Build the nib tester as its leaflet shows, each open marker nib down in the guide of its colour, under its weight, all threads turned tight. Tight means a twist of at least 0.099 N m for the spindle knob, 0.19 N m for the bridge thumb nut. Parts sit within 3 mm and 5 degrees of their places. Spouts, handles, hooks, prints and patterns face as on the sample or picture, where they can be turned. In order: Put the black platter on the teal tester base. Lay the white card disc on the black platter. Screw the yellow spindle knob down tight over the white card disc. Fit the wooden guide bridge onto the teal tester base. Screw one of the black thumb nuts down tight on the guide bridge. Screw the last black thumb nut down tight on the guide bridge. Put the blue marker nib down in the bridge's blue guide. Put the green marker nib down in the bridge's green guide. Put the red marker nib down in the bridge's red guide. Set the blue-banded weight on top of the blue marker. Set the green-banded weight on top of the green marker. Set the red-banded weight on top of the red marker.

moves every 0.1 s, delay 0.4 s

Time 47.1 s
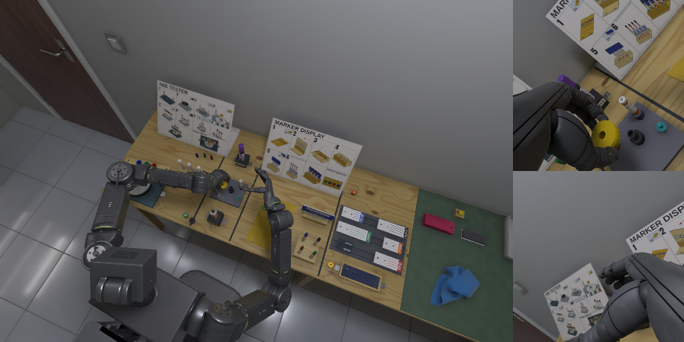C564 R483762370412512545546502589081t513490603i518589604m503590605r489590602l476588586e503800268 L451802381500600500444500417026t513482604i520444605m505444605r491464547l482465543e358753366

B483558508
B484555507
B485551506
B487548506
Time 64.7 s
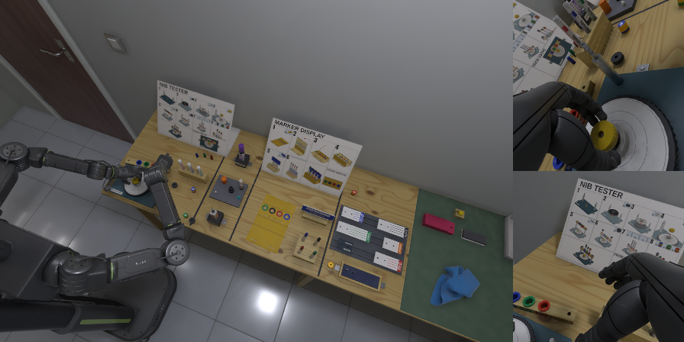C564 R388792398456588517537500593081t513490603i518589604m503590605r489590602l476588586e420780300 L347829397500600500412500453036t513487605i519438605m506438605r492466555l482467550e256758389

L499499501500477500500
L500500501500478500500
L500500500501479500500
L500502500501483500500
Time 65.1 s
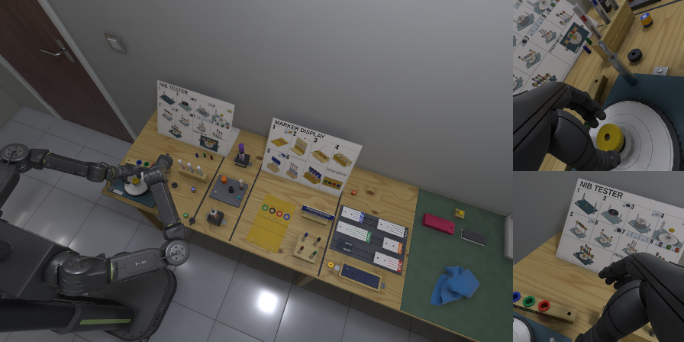C564 R388792398456588517537500593081t513490603i518589604m503590605r489590602l476588586e420780300 L347827397500600499425500434038t512487605i520435605m506436605r492466555l482467550e258761389

L499505500501487500500
L499508500500492500500
L499511499
L499509499500503500500
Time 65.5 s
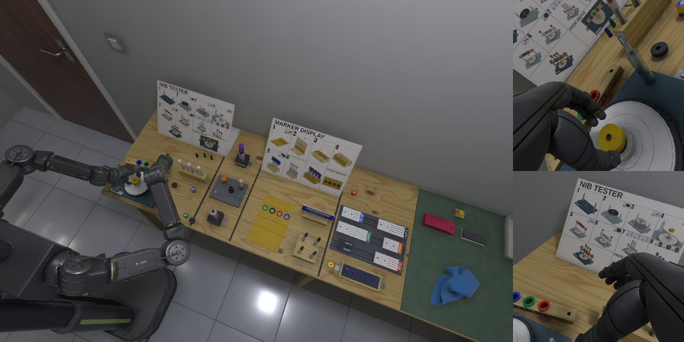C564 R388792398456588517537500593081t513490603i518589604m503590605r489590602l476588586e420780301 L348827398500600499444500417039t512487605i520435605m505435605r492466555l482467550e262763388

L499505500500510500500
L499501500500515500500
L498499500500517500500
L498499499500513500500
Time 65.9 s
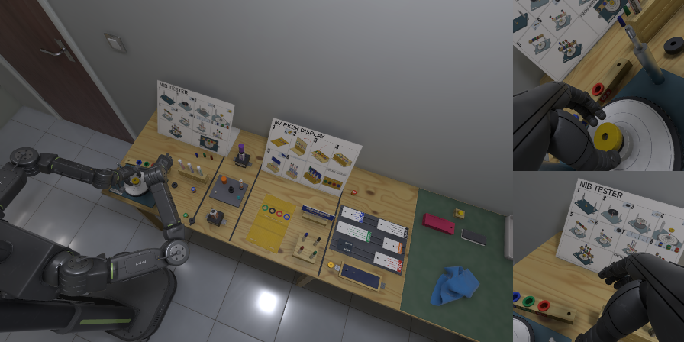C564 R388792398456588517537500593081t513490603i518589604m503590605r489590602l476588586e420780301 L348830398500600499452500412039t512487605i520435605m505435605r492466555l482467550e263766387

hold
hold
hold
Lt500498500i500502500m500502500
